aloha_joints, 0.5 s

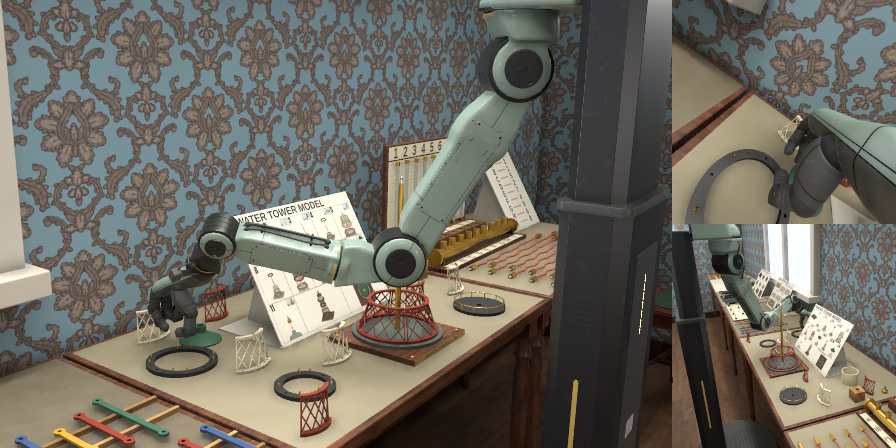R joints -39 24 79 -25 -74 42, 632 354 802, 3 -1 -100, 100 -4 3, 15, tips 23 33 129, 23 80 130, 8 52 90, -13 49 80. Torso joints 627. Base. Camera -461 1250 1348, 59 -78 -22, -80 -60 1
[-0.679, 0.425, 1.379, -0.445, -1.295, 0.729, 0.13, 0.023, 0.033, 0.129, 0.023, 0.080, 0.130, 0.008, 0.052, 0.090, -0.013, 0.049, 0.080, 0.627, 0.000, 0.000, 0.000]

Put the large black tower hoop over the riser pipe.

[-0.673, 0.478, 1.247, -0.405, -1.215, 0.708, 0.13, 0.023, 0.032, 0.129, 0.023, 0.080, 0.130, 0.008, 0.052, 0.090, -0.013, 0.049, 0.080, 0.627, 0.000, 0.000, 0.000]
